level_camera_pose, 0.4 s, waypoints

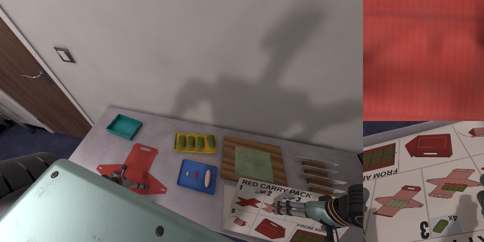R 401 591 43, 0 100 0, -92 0 38, 126, tips 0 -75 146, 12 74 147, -12 74 147. L -280 825 231, 9 93 37, 95 3 -30, 126, tips 0 102 126, 12 -102 129, -12 -104 127. Base. Camera 1624, 0 79 61, 100 0 0
R600648261500600500408500538126t500500500i500500500m500500500 L430706308509593537595503470126t500500500i500500500m500500500 B500500500

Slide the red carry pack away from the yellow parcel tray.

L429704307508593537595503470126t500500501m500502501
